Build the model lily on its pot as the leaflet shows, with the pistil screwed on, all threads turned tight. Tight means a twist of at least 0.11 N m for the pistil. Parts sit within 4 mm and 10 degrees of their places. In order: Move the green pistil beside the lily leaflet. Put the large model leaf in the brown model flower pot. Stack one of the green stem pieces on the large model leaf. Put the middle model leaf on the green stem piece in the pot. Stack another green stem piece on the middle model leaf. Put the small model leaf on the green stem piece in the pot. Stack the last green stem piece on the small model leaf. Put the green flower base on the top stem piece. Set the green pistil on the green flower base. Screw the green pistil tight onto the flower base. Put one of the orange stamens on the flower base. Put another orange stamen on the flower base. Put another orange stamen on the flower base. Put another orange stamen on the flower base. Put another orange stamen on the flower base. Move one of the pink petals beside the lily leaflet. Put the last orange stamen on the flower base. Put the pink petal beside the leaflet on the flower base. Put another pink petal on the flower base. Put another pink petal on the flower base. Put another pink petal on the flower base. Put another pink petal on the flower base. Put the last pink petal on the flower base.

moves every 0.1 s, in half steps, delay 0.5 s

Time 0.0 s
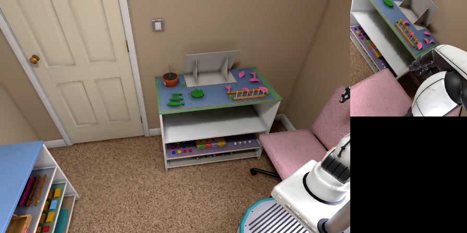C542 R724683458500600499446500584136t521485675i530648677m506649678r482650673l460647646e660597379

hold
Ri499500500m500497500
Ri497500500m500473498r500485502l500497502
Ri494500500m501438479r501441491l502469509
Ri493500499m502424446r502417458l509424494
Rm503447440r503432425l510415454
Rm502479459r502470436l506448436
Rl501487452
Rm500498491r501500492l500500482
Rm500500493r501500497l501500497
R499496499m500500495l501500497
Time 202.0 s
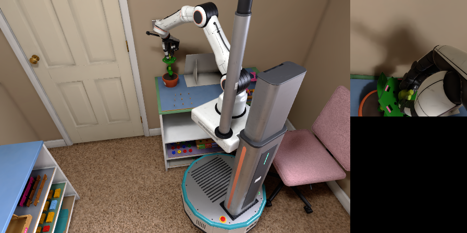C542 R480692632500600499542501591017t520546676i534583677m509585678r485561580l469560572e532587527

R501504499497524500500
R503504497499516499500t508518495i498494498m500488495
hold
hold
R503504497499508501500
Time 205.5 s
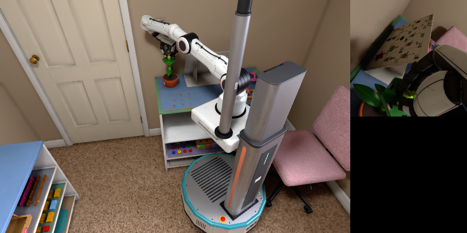C542 R480692633501600499600499508014t526548676i533580676m508586678r485561580l469560572e514630547

Rt500498500i500503500m500502500
Rt500497500i500504500m500503500
Rt500498500
Rt499500500i500503500r500499501l500499501
Rt498500500i500504501m500501500r500499502l501497503
R503498500500498500500t497499500i500504501r501497509l500499503
R503498500500488500500i500504501l501498508
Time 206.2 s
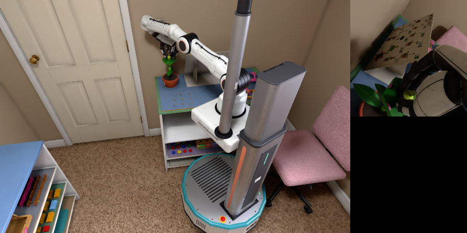C542 R480693633501600498600499508021t526544676i533583676m508590678r485561580l469560572e514630547

R503498497500476500500t498498501r500499505
R501496496501468501500r500500503l500500504
R500496497501456501500r500500503l500500502
R498496496501448501500t499499500i500501500r500500503l501500502
R497498494501444501500r500500503
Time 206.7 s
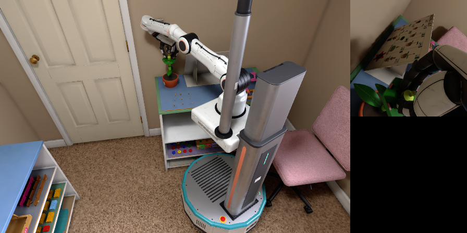C542 R480693633501600498600499510025t523543676i533589677m508591678r486558586l469558576e514630547

R500498494501446501500l501499501
R501496496501452501500l500499501
R501496496501466501500
hold
R501498499m501500500
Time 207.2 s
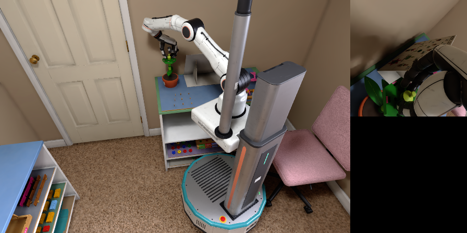C542 R479693633501600498586500551028t522542677i533591678m508592678r486557592l470556583e521604537

Rl501500501
hold
hold
R503498500
R504498501r500500501
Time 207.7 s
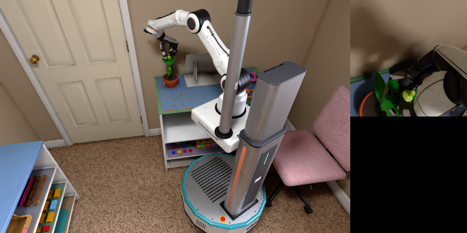C542 R479692632501600499570500571029t522541677i533591678m509592678r486557593l470555584e525595532

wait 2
R505496494
R508496488t500503500i500499500m500497500
Rt500505500i500496500m500495500
Rt500505500m500495500
R501498499499500501500t500501500i500496500m500495500
Rt500499500i500496501m500499500
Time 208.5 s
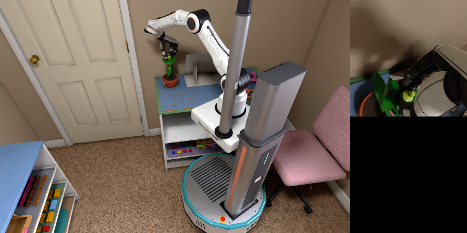C542 R479692632501600499570500571029t522541677i533591678m509592678r486557594l470555585e525595532

Ri500496500
Rt500504499i500499500m499497499
Rt501512497i499497498m499493498r499500497l500501497
Rt501513497i499496498r499500496l501500496
R501498499500506500500t501513497i499494498m500493497r500500496l501500496
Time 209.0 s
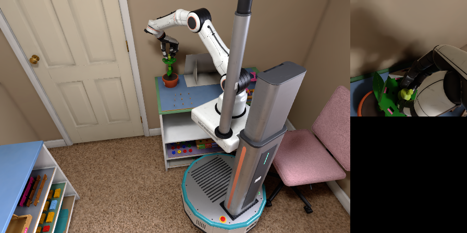C542 R480692631500600498570501571021t521544677i533587678m509587679r486557594l470555585e526594531

R501498499500514500500t501513497r500500496l501501496
R503500500500520500500t501513496i499493498m500492497r500500496l501501496
R503500500500526500500r500501496
R501502499500528500500t502514496m499491497r500501496l500501497
R501502499500528500500t503516495i499493497m499491496r500501496l500501497
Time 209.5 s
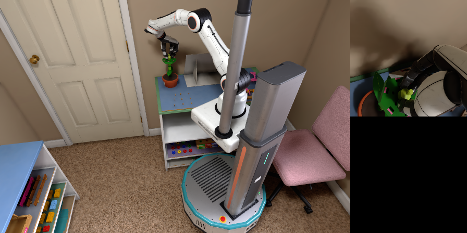C542 R480692631500600498572501570018t522546676i533586678m509585678r486557590l470556581e526594531

R503502500500528500500t505518495i498492498m499489496r499501496l500501497
R504502498500528500500t506519495i498492498m500489495r499501497l500501497
R504502498499524499500t508519495r499501497
R503502497499516499500m500488495r500502498l500501498
R503502497499510501500
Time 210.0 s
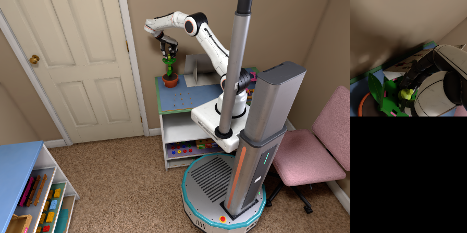C542 R480692631500600499586501551017t518547676i534584677m508585678r486558584l470558576e522601535

R503502497499504501500
Rt511519494i498493497r499502499
hold
Rt508514496i498495498m499491496r500501500
Rt502505499i499498500m500497499r500499500
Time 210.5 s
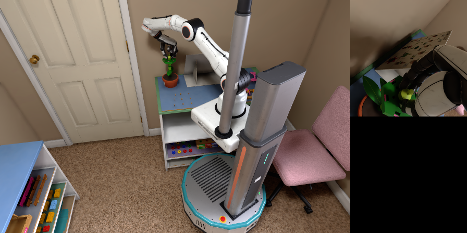C542 R480692631500600499594500535016t516547676i534584678m509586678r486560580l469559572e519608539

Rt500499500i500500501m500501500
Rt500498500i500501500r500499500
Rt500498500i500502500m500501500
Rt501498500i500502500m500502500
Rt501496500i500505500m500506500r500499502l500499502
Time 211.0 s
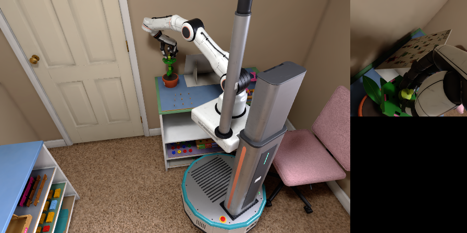C542 R480692631500600499594501535017t517547676i534584678m509586678r486561579l469559572e519608539

Rt503497501i499506500m500506500r500496504l501496504
R503500500t504498501i499506500r500498508l500499506
Ri499504500l501499504
R503496500t503500500i500503500m500502500r500500504l501499507
R503480500m500501499r500500503
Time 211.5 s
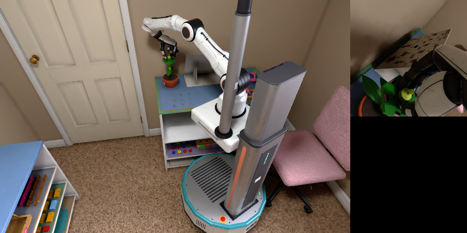C542 R480693631500600499594501535024t517543676i534587678m509589678r486560580l469559572e519609539

R507460498i500499500m500499499r500500503l501499505
R528448487i500498500m500498500r500500503
R551450476i500498500r500500503
R569456468r500500503
R579464463
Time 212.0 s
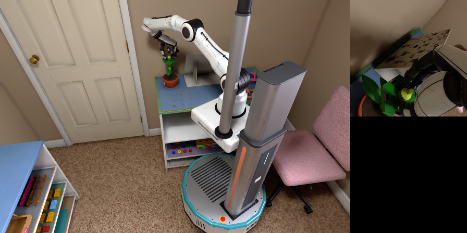C542 R480691631500600498594501535031t521542677i533594678m509594678r486557589l470555582e519609539

R586472459i500499500
R591476456
R591482456
R584490460
R562502470
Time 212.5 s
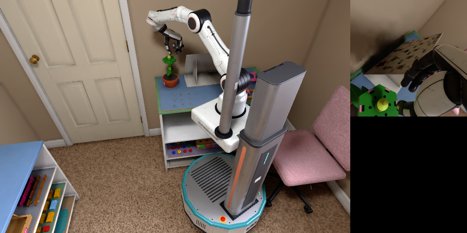C542 R493679625499600499594501535029t521542677i533592678m509592678r486557594l470555584e529591531

R539510481
R517510491
hold
R503498500
hold
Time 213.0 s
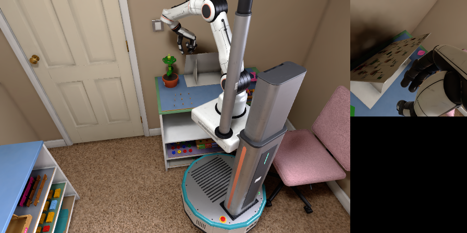C542 R515676615498600499594502535029t521542677i533591678m509592678r486557594l470555584e544577518

Ri500501500
Rt500494501i500509502m500495497
Rt499477503i497527504m498478480
Rt499458502i494539502m499469452
Rt500454498i491539498m501477444
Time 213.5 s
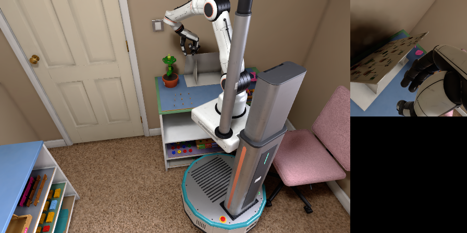C542 R517678614500600499594501535029t521542677i533591678m509592678r486557594l470555584e544577518

Rt501467495i492528495m501496457
Rt501483496i494515496m501500479
hold
Ri499503499m500500495
hold
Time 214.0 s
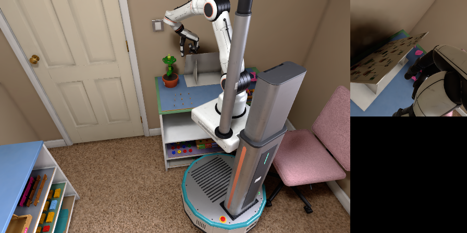C542 R517677614500600498594501535074t521501679i527633681m508560629r486557594l470555584e544577518

Rm500501498
R503498497t500503501i500497501
R510496495500502500500t500505502i500495502
R519496491500506500500
R533502484500510500500t500505501i500495501
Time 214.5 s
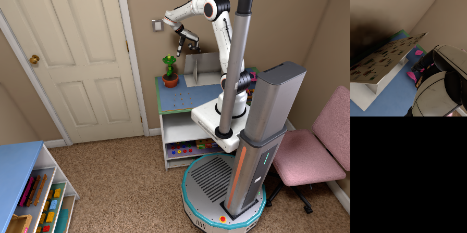C542 R517678614500600498594501535100t521484675i521649676m508562606r486557594l470555584e544577518

R543510479500510500500t500506500i500497500
R548514476500512500500i500499499
R552518472500514500500t500504500i500502499
R554520473499514499500t500504500i500504498
R554520473500514497500t499505500i499502498
R554520473501516499500t499505500i499499498
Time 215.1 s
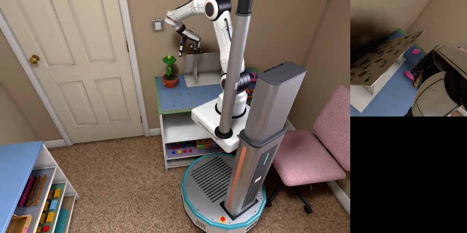C542 R521678612500600499595501531090t522490677i522640679m509562606r486557594l470555584e546576517

R551522473500514500500t500502500i500508498
R553522475499516499500t500507501i500501499m500500497r500500497l500501498
R551522473499516499500t500504500i500504498m500500499r499500500l500500501
R550524475499516499500i500495499m500500501r500500501l500500501
R550524475499516499500t500501500i500493499
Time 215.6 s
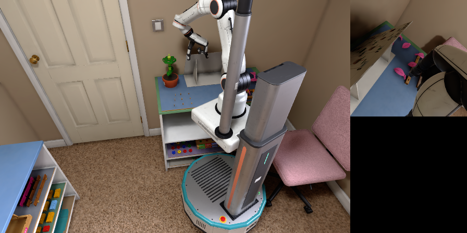C542 R535683605500600499598501519077t522498677i522632681m509562606r486557594l470555584e551573514

R551522476500516497500t500503500i500489500m500500501
R553524475501516499500i500489500
R551524473500516500500i500496500
R551524473499518499500t500505500i500496500
R550524475499516499500t500508500i500496500
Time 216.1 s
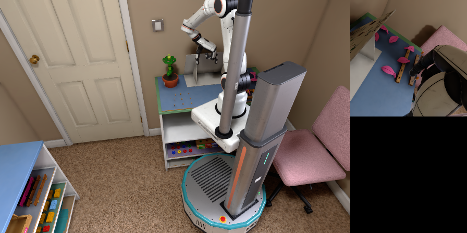C542 R549689599499600499600501504072t521505677i521634678m509562605r486557593l470555585e555571512

R550526475499516499500t500505500
R550524475501516499500t500503500i500496500
R550526475501516499500t500503500i500496500
R550526475499516499500i500496500
R550526475499516499500t500505500i500495500
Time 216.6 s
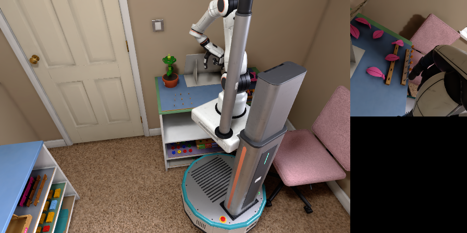C542 R564697591499600499599500487060t521510677i521621678m509562606r486557594l470555585e559571512

R550526475501516499500i500495500
R550528475501516499500t500506500i500495500
R550526475499516499500t500504500i500495500
R548526476499514499500t500506500i500494500
R548528476500514497500i500495500
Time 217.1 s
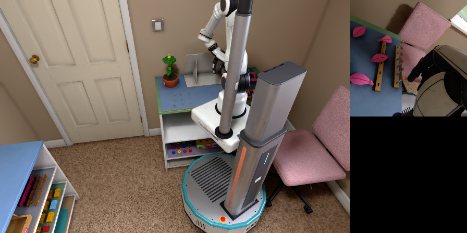C542 R578704585499600499596500472050t521516677i521614678m509562606r486557594l470555585e563571514

R547530475501514499500t500505500i500494500
R544528475500512500500t500505500
R541526478499512499500t500505500i500494500
R535524483500510497500t500506500
R528522487500508497500t500508500i500494500
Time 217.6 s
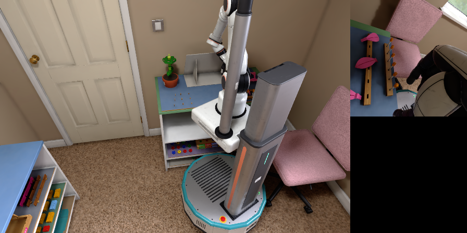C542 R591712578499600499591500458038t521524677i522606678m509562606r486557594l470555585e567572518

R518518489501506499500t500511500i500494500
R511514494t500511500i500494500
R504506496500502500500t500505500i500493500
Rt500502499i500496499
Rt500507498i500491498m500500497r500500497l501500498
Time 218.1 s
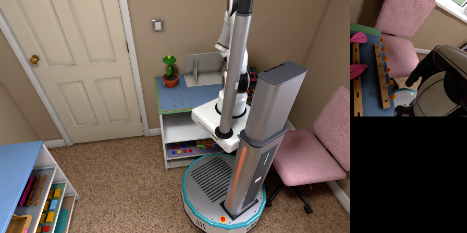C542 R602720573499600499586500448027t521532677i522599679m509562606r486557594l470555585e571575522

Rt500502500i500498500m500500499r499500500l501500500
Rt500502499i500497499r500500499
Rt500506498i501493498m500500497r500501497l500501497
R499500499t499499500i499502500m500500501r500500501l500500501
Rt500497501m500500502l500500501
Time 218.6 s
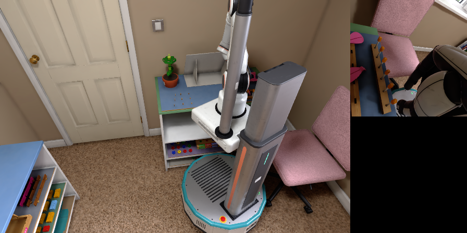C542 R604723572499600499584500446011t522543677i522589678m509562606r486557594l470555585e571575523

R499500499t500495502
hold
hold
hold
R499522499
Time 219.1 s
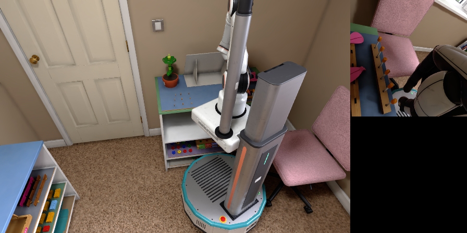C542 R604723572499600499584500446004t521548675i522585677m509562604r486557593l470556584e571575523

R499542499
R499548499
R500540500i500500501m499500500
R500532500
R500522500
hold
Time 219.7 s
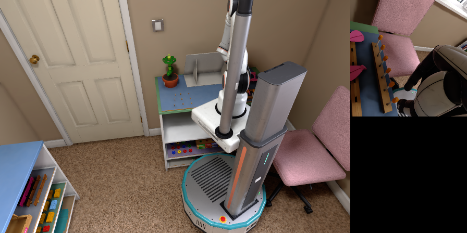C542 R604728572499600499584500446009t521544677i522588678m509562605r486557594l470556585e571577527

Ri501500500
R500498497
R500500497t500504500i501495500
Rt500506500i501493500
Rt500506500i501493500
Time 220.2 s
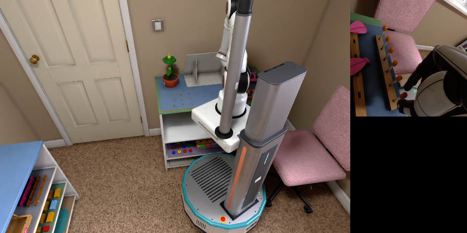C542 R604736572499600499584500446009t521544677i522588679m508562605r486557594l470556585e571582533

Rt500505500i500493500
Rt500505500i500493500
Rt500503499i499495498m501500499r500500499
Rt501507497i501493496m501500496r500500496l501501497
Rm501500495l501501496
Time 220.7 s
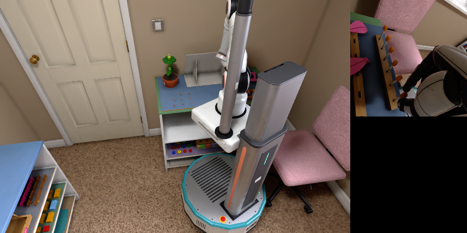C542 R604736572499600499584500446002t522549677i524583679m508562605r486557594l470556585e571581533

R500498500t500510498i501491498m500500495r500500496
R500492500t500508498m500500495r500500496l501501497
R500484500m500500496r500500496l500501497
R500482497t501508498i502490497m500500496r500501496l500501497
R500480497m500500496r500501496l500501497
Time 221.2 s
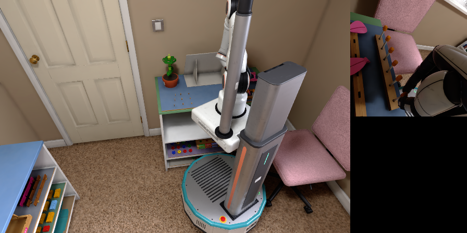C542 R604735572499600499584500446000t522551676i523580678m509562602r486557591l470556582e571581533

R500474500
R500468500m500501497r500501497l500501497
R499478499
R500492497m500501498r499502498
hold
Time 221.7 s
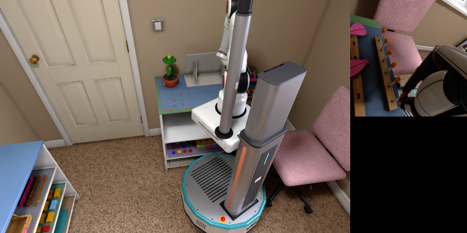C542 R604732572499600499584500446000t521551677i523579679m509562595r486558585l469558577e571579531

hold
R481482509500492500500
R457464521500482500500
R435454533501474499500
R420452541500470500500
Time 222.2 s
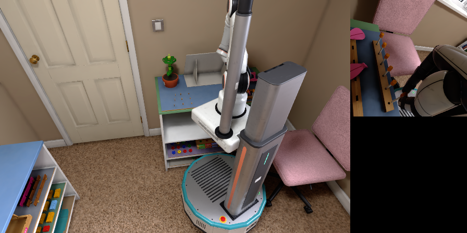C542 R604727572499600499584500446000t521551677i523579679m509564592r486559582l469559574e571577527

R413450545500466500500
R412452547500464500500
R410454546500464503500
R410456546500464503500
R410456548500462503500
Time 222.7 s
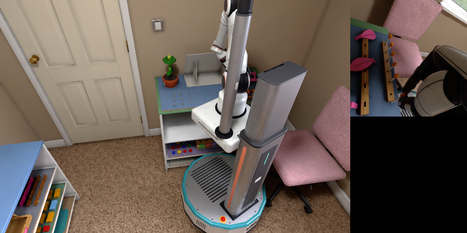C542 R591719579500600499593500462000t521551677i523579679m509564591r485560581l469559574e565574521

R410456548500460503500
R409456547500460503500
R410456546501460501500
R409458547501460501500
R409458547500458503500
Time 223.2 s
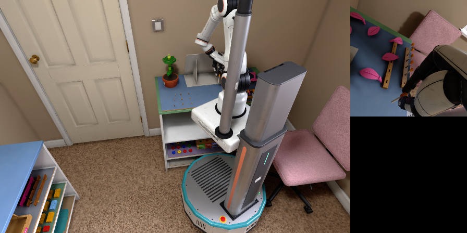C542 R567706591501600499600499495000t521551677i523579679m509564591r485560581l469559574e558572516

R412458547500460503500
R412458547503460503500
R412460547503460503500
R412460547500462503500
R408458549500462503500
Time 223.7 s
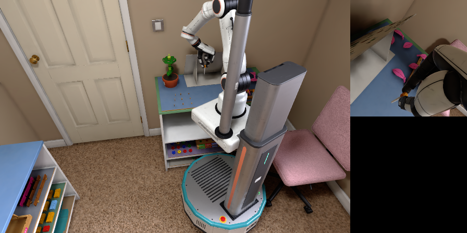C542 R541695605501600498594499534000t521551677i523579679m509564591r485560581l469559574e552573514

R412460547503462503500
R409462547503462503500
R409462547502466504500
R412468547500468503500
R417470547503470503500
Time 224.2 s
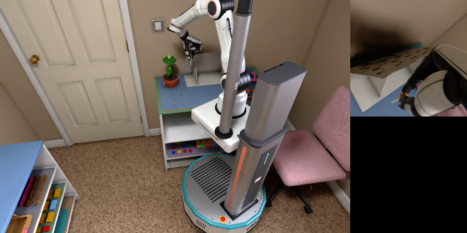C542 R516684618502600498576500565000t521551677i523579679m509564591r485560581l469559574e546575516

R438484533502476504500
R460492520502482504500
R482498511
hold
hold
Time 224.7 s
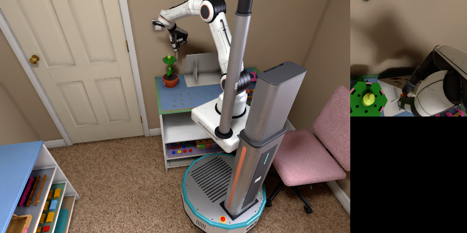C542 R491675631502600498552500586000t521551677i523579679m509564591r485560581l469559574e539580521

hold
R503498500501500501500
R503498500
R503502500
R503508497
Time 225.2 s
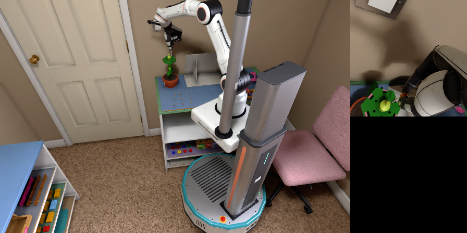C542 R485674634501600499545501590000t521551677i523579679m509564591r485560581l469559574e537582523

R503512497503500500500
R503508497
R506510500
R509516502
R509516502
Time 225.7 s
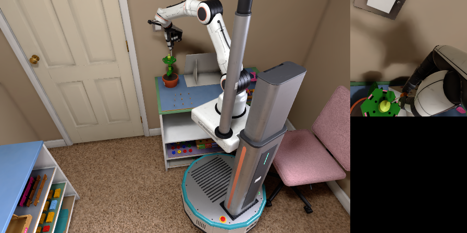C542 R485675634500600499544500590000t521551677i523579679m509564591r485560581l469559574e537582523

R506508500
hold
hold
hold
hold
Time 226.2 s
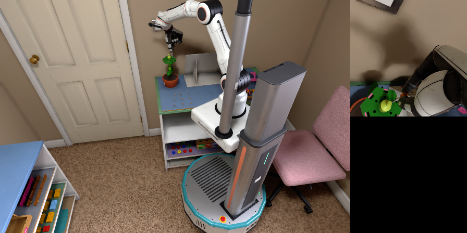C542 R486680634500600501544499590000t521551677i523579679m509564591r485560581l469559574e537582523

hold
hold
R504498498
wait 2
R501498499
hold
R501502499
R500508497
